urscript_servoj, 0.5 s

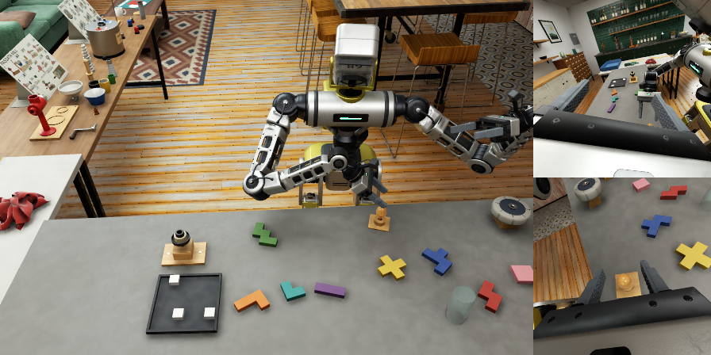R joints 52 21 -65 128 -125 69 13, 308 106 130, 12 75 -65, 99 -17 -1, 62. L joints 28 53 31 108 -45 90 -52, 333 296 405, 24 -97 -7, -88 -19 -43, 110. Torso joints 409. Base. Camera 1375 -178 1088, -77 -7 -64, -7 100 -3
servoj([0.9084, 0.3601, -1.1427, 2.2300, -2.1800, 1.2029, 0.2199]) # right
rq_move(111) # right
servoj([0.4815, 0.9276, 0.5425, 1.8875, -0.7885, 1.5693, -0.9114]) # left
rq_move(0) # left
set_torso([0.409])
set_base([0.000, 0.000, 0.0000])

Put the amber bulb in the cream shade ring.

servoj([0.8766, 0.3692, -1.1684, 2.2172, -2.2185, 1.1660, 0.1913]) # right
set_base([0.000, 0.000, 0.0003])
